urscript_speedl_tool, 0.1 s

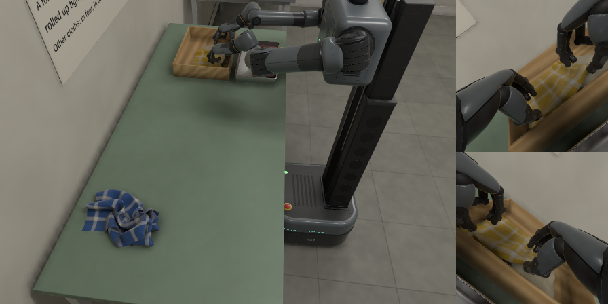R -22 893 1565, -24 96 -11, -97 -24 0, 30, tips 17 23 124, 26 70 124, 6 70 124, -13 40 66. L -42 903 1431, -20 96 17, 93 24 -27, 30, tips 17 -24 123, 26 -70 125, 6 -70 124, -13 -40 67. Base. Camera 963, 1 73 68, 100 -1 0

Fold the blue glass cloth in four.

speedl(in_tool([0.002, 0.007, -0.028, 0.00, 0.00, 0.00]), a=5) # right
rq_move(175) # right
set_thumb([0.000, 0.000, 0.000]) # right
set_index([0.000, 0.000, 0.000]) # right
set_middle([0.000, 0.000, 0.000]) # right
set_ring([0.000, 0.000, 0.000]) # right
speedl(in_tool([-0.001, -0.008, -0.034, 0.00, 0.00, 0.00]), a=5) # left
rq_move(176) # left
set_thumb([0.000, 0.000, 0.000]) # left
set_index([0.000, 0.000, 0.000]) # left
set_middle([0.000, 0.000, 0.000]) # left
set_ring([0.000, 0.000, 0.000]) # left
set_base([0.000, 0.000, 0.00])
